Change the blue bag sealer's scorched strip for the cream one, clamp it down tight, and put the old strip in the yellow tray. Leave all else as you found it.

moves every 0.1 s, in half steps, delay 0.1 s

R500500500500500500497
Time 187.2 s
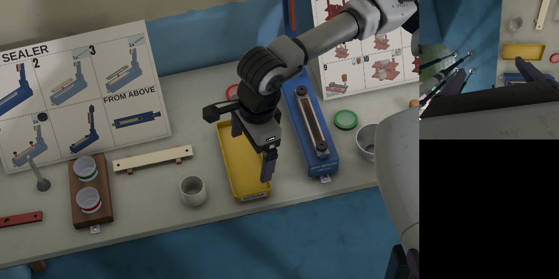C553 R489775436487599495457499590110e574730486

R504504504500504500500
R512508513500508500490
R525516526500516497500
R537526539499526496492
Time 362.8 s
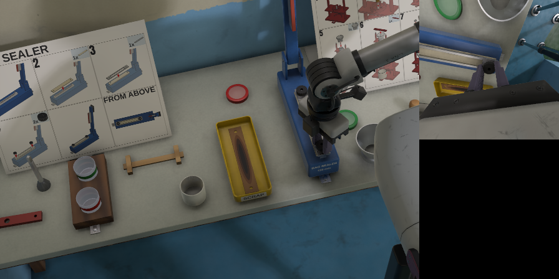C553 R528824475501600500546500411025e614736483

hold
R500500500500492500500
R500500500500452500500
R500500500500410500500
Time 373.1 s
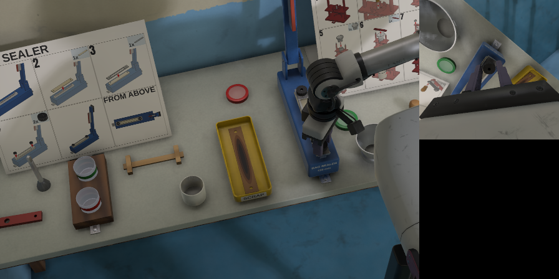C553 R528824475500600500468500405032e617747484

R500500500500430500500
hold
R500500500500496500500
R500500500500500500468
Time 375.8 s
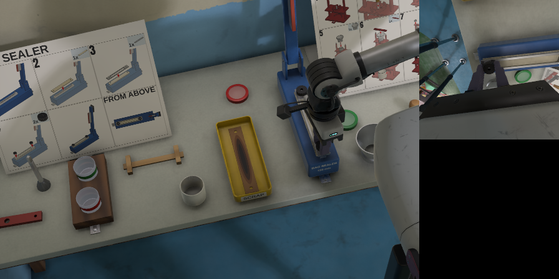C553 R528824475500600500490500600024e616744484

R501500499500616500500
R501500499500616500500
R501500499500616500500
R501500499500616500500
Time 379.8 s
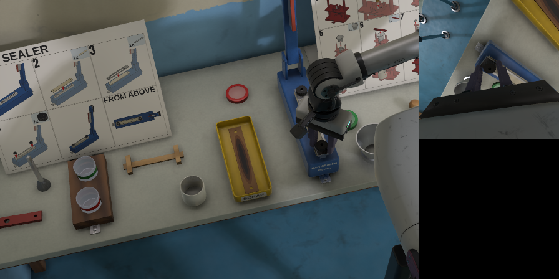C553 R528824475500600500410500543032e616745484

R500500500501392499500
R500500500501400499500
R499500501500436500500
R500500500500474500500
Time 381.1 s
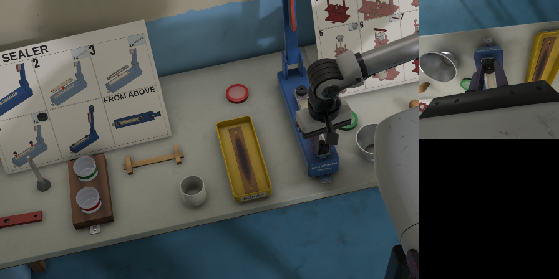C553 R528825475500600500405500470023e617746484

R500500500499606499500e499498501
R500500500500606500500
R500500500500606500500
R501500499500606500500
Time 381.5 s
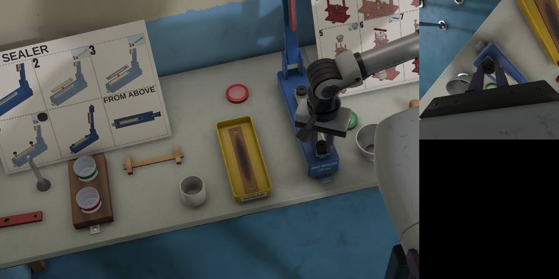C553 R528825475500600500414500551023e616745484

R501500499500608500500
R501500499500608500500
R501500499499608501500
R501500499499608501500e504500499
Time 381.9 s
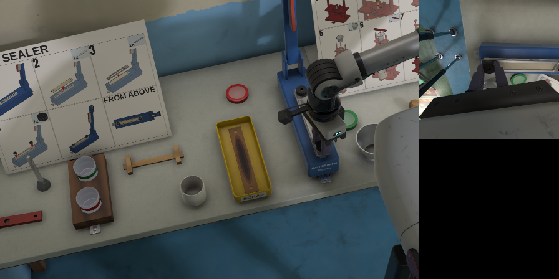C553 R528825475500600500474500597023e616744484

R501500499500606500500
R501500499500606500500
R501500499500608500500
R501500499499608499500
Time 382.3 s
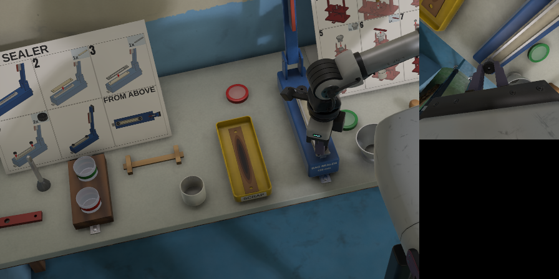C553 R528825475500600500540500592023e616743484

R501500499497606500500
R501500499499606501500
R501500499499608501500
R501500499499608501500
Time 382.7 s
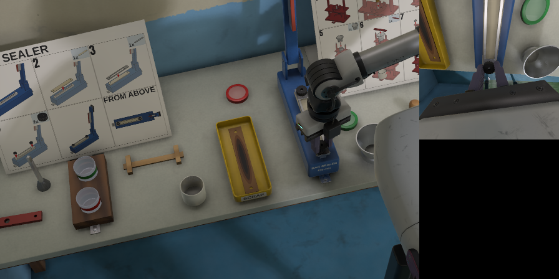C553 R528825475500600500596500529023e615741484

R501500499497608500500
R501500499497604500500e500500500
R501500499499588501500
R501500499500572500500
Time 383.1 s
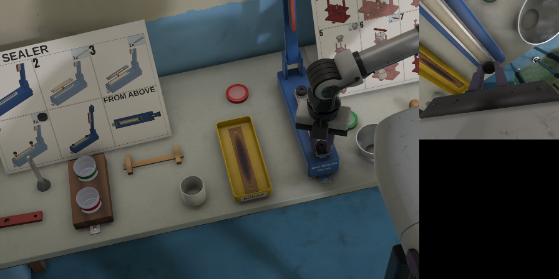C553 R528825475500600500592500460023e615740483

R501500499500564500500
R501500499500558500500
R501500499499538501500
hold
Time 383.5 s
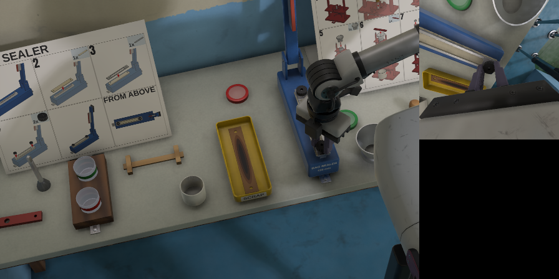C553 R528825475500600500573500432023e614739483

hold
R501500499499504499516
hold
hold
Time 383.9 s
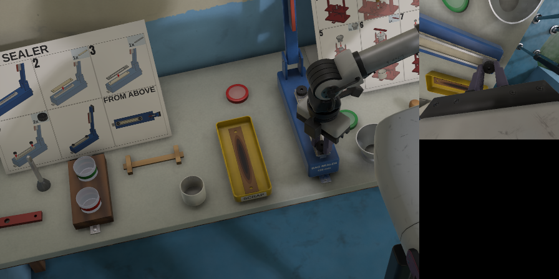C553 R528825475500600500571500430023e615739483

hold
R501500501
hold
hold
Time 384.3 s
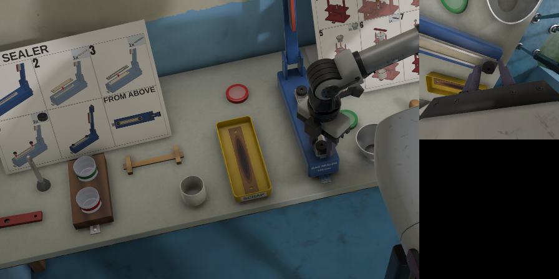C553 R528825475500600500570500429039e615739483

hold
R500484500501500501503
R500464500503500500513
R500436500510500502500
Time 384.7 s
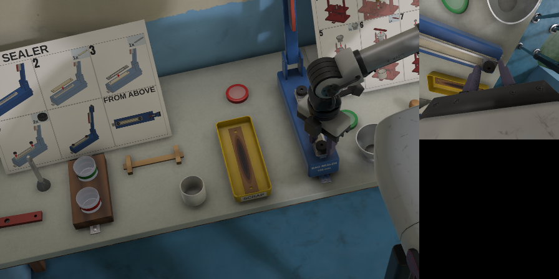C553 R528823475500600500570500429039e615738483

R500416497520500504526e514448477
R504408478528500504500e520464480
R508412458529500506527e515480484
R512422444529500506500e509496495
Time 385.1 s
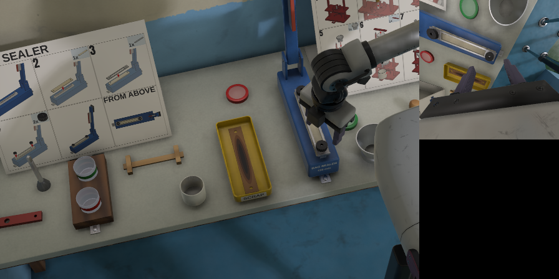C553 R529806472497599515570513430071e618730479

R512434441527500506504e497496500
R508452452520500504500e490490501
R503472473511500501500
hold
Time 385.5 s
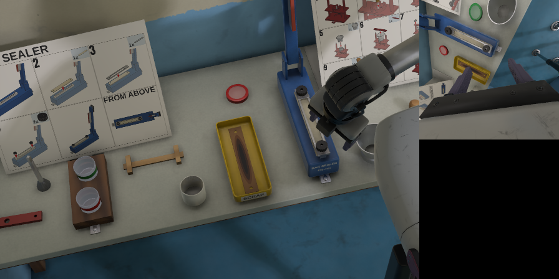C553 R531793462493595532569527433080e618728478

hold
hold
hold
hold
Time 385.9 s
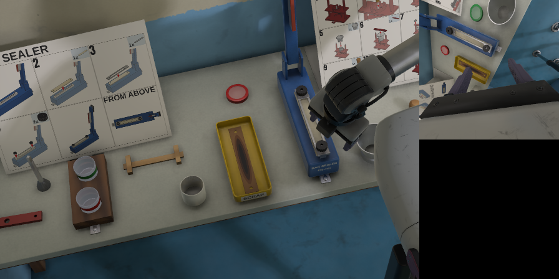C553 R531792461494594532569527433080e617727478

hold
hold
hold
hold
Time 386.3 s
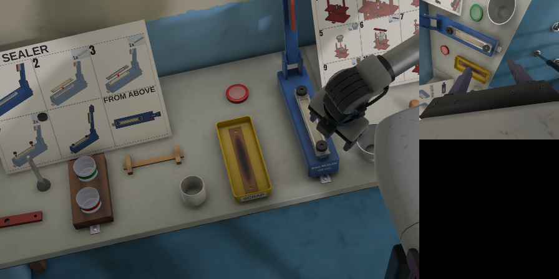C553 R531792461494594532569527433080e617727478

hold
hold
hold
hold
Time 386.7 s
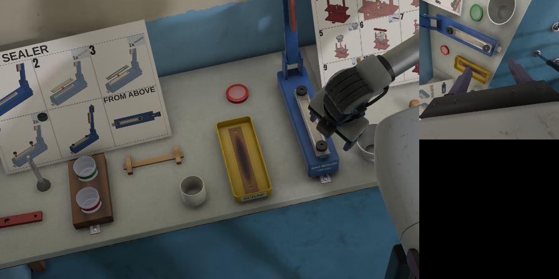C553 R531792461494594532569527433080e617727478

done
